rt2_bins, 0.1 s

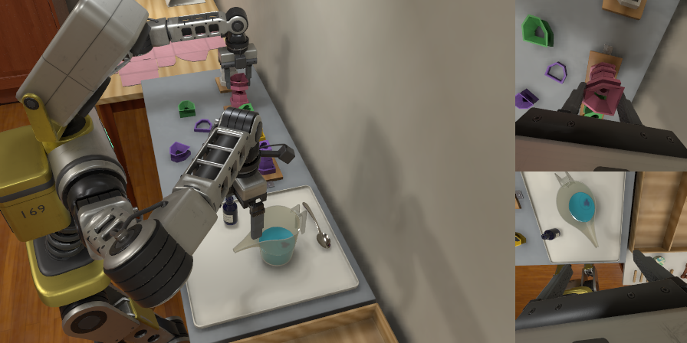R 295 -276 1121, 0 0 -100, 0 -100 0, 110. L 566 314 990, 0 0 -100, 98 -20 0, 53. Base. Camera 45 -815 1806, 33 63 -70, 89 -46 1

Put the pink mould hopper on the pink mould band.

0 128 128 128 128 128 128 0 128 128 127 128 128 128 155 128 128 128
